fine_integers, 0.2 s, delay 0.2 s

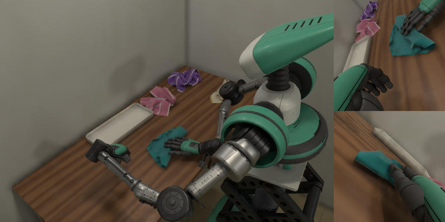R 367 109 759, 35 1 -94, 94 6 35, 28, tips 55 104 74, 27 143 97, 4 151 104, -18 145 97, -40 124 83. L 504 352 867, 2 -1 -100, -26 97 -1, 51, tips 14 -14 124, 21 -79 125, 4 -80 126, -13 -80 122, -28 -82 109. Base. Camera -70 814 1708, 46 -63 -62, -83 -56 -4
36689,10915,75931,19583,20938,3630,2823,5539,10372,7411,2705,14274,9728,412,15115,10412,-1775,14524,9672,-4018,12430,8293,50354,35209,86686,-4055,30998,-156,5083,1444,-1361,12416,2084,-7937,12529,380,-7952,12554,-1272,-8009,12198,-2758,-8188,10913,0,0,0

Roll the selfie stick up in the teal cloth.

38334,10922,75643,19704,21058,3509,2845,5540,10366,7418,2751,14261,9749,418,15221,10303,-1681,14358,9928,-3932,12166,8688,50405,35216,86654,-4057,31006,-156,5102,1425,-1287,12414,2083,-7981,12524,416,-7994,12553,-1276,-8027,12201,-2722,-8152,10890,-13,-1,0
